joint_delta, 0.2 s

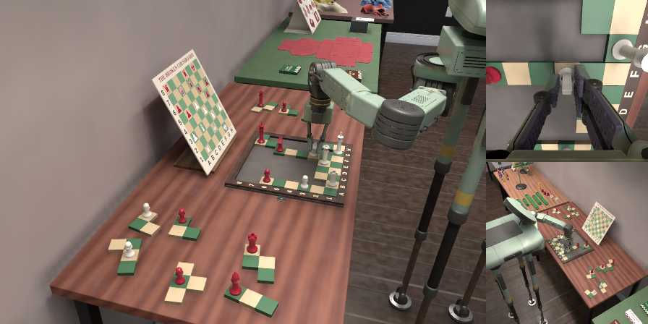R joints -74 98 84 138 80 88 29, 545 22 56, 0 0 -100, -100 6 0, 19. Torso joints 617. Base. Camera 512 1240 731, 19 -83 -53, -97 -22 1

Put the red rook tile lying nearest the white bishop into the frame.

R497505487500488505502500 B500500500
